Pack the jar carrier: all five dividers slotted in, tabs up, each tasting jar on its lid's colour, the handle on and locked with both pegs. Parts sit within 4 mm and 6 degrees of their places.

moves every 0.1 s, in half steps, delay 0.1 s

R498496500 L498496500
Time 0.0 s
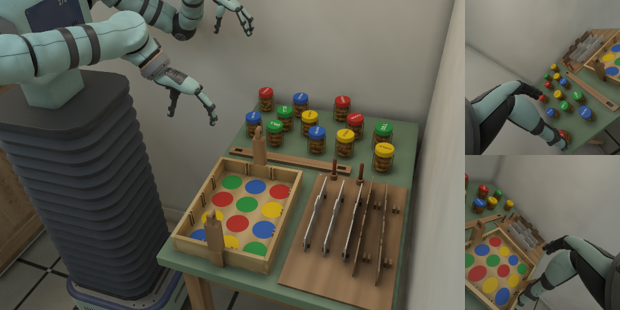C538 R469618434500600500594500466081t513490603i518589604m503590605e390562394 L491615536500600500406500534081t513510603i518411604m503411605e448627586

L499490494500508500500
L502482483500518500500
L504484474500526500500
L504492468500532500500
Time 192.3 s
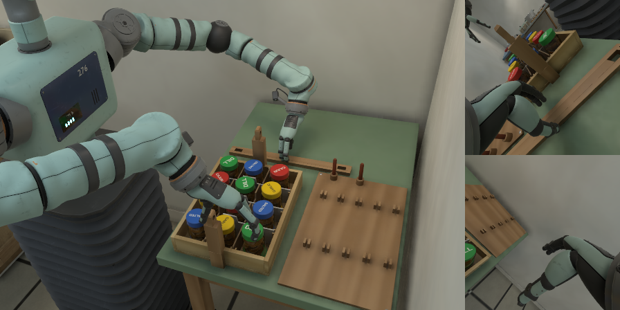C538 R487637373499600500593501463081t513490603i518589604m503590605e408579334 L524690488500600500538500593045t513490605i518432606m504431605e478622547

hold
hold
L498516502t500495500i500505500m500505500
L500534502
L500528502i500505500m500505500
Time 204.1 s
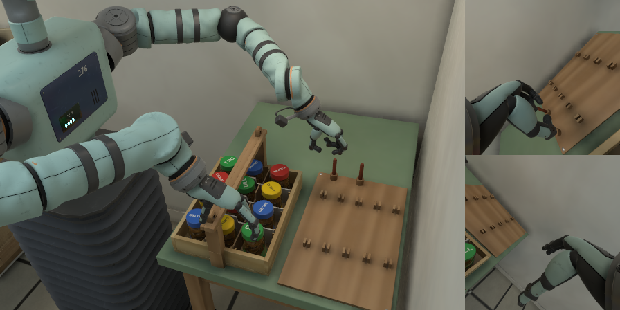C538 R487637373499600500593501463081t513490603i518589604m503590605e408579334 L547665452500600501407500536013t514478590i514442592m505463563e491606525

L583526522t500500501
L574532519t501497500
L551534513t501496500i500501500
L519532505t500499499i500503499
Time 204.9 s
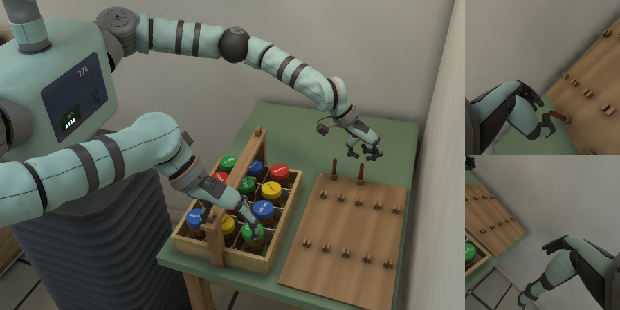C538 R487637373499600500593501463081t513490603i518589604m503590605e408579334 L569677458501600500407500536007t514476589i515448590m505464561e491614512

hold
hold
hold
hold
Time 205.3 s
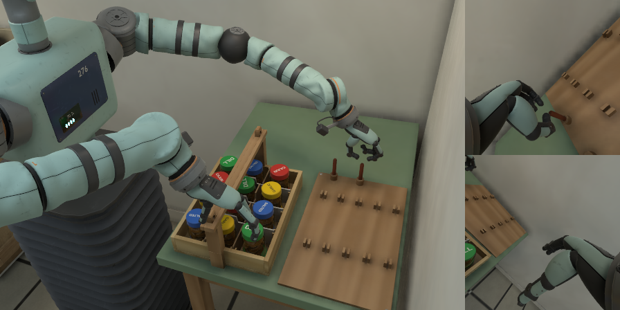C538 R487637373499600500593501463081t513490603i518589604m503590605e408579334 L569677458501600500407501536010t514477590i515445591m505464562e491614512

L496496501
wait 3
L498522500500500502500
L500544500t500497500i500502500
L500532500t500495500i500504500
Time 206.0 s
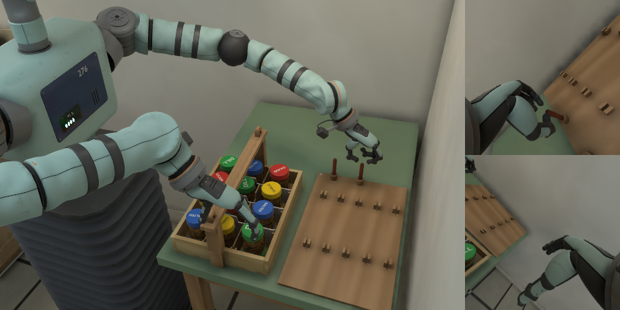C538 R487637373499600500593501463081t513490603i518589604m503590605e408579334 L570681458500600500407500536010t514477590i515445591m505464562e491616510

L498512502
Li500504500
Li500504500
Lt500499500
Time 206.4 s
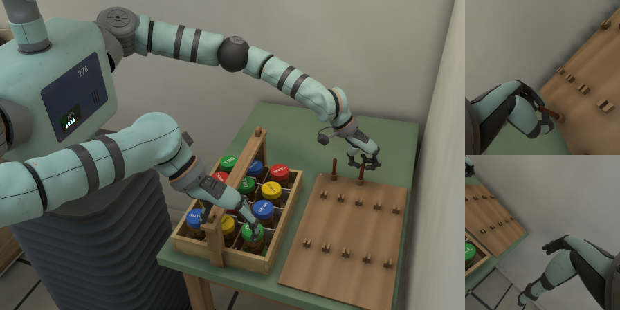C538 R487637373499600500593501463081t513490603i518589604m503590605e408579334 L570684457500600500407500536003t514472590i515449591m505464562e490619507

L496496501t500498500
Lt500501499
Lt501500499i501502499m500500498
Li500502499m500500497
Lt500498499i500502499
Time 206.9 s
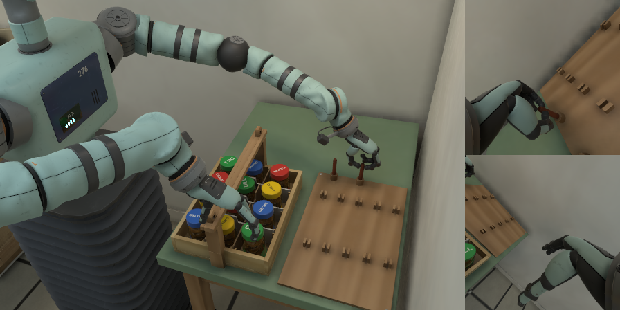C538 R487637373499600500593501463081t513490603i518589604m503590605e408579334 L570684457500600500407500536002t514472590i515451591m505464562e490619507

Lm500500498
Lm500500498
Lt500498500
hold
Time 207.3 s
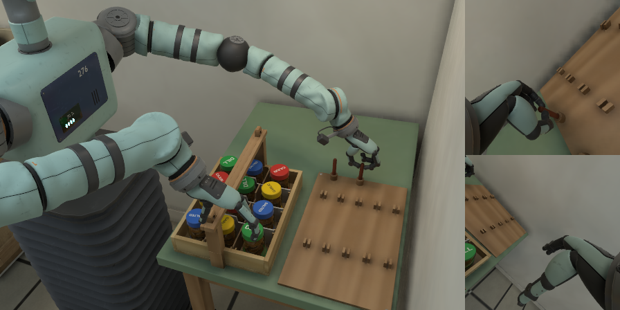C538 R487637373499600500593501463081t513490603i518589604m503590605e408579334 L570684457500600500407500536001t514472590i515452591m505464559e490619507

Li500502500
L494496501
hold
hold
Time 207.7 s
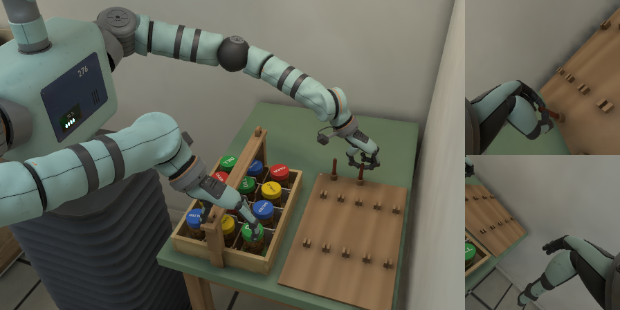C538 R487637373499600500593501463081t513490603i518589604m503590605e408579334 L570684457500600500407500536001t514471590i515452592m505464558e490619508

hold
L496476501
L496458501
L496456501
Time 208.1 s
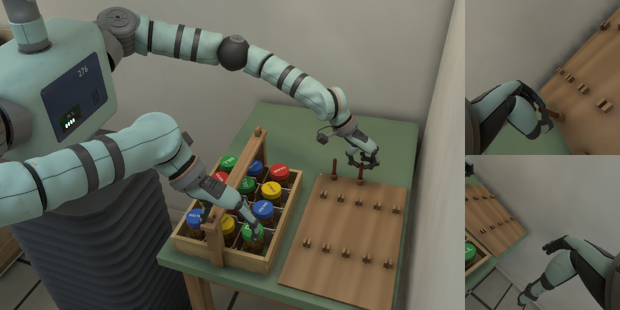C538 R487637373499600500593501463081t513490603i518589604m503590605e408579334 L570682458500600500407500536001t514472590i515452592m505464558e491618509

L493456505498500498500
L478438512500504490500
L460424524503510482500e498452585
L446436533504514474500t500497499i500503499
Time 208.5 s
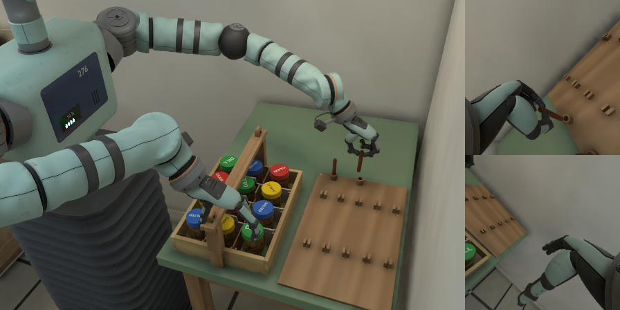C538 R487637373499600500593501463081t513490603i518589604m503590605e408579334 L568672459504600500407503537001t514472590i515452592m505464558e491612517

L439454538503516470500m500499499
L435470540503516470500i501504498
L435480538505516470500t501497499m500500499
L437486538505518468500m500500499
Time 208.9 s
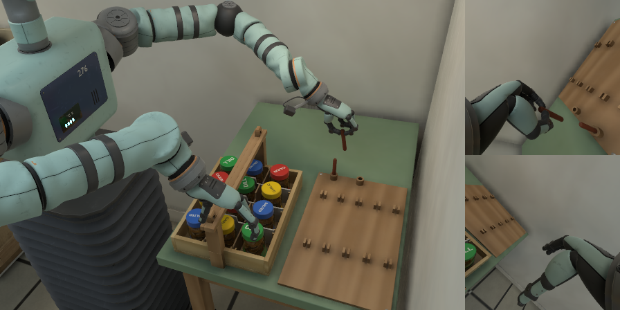C538 R487637373499600500593501463081t513490603i518589604m503590605e408579334 L556661467526597501415522547001t514471590i515453592m505463557e487605539

L437490538505518468500
L437494538503516468500
L437496538503516468500
L437498538505518468500e455504553
